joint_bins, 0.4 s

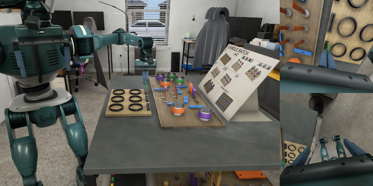R joints 120 13 -91 85 -61 97 -106, 416 1 275, 0 0 -100, 0 -100 0, 110. L joints 89 123 -88 128 -89 90 -26, 198 497 80, 0 0 -100, -50 -86 0, 2. Torso joints 367. Base. Camera 1030 -64 430, -78 49 -38, 53 85 0

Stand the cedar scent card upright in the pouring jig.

128 128 128 128 128 128 128 255 127 129 127 127 127 126 126 1 128 128 128 128
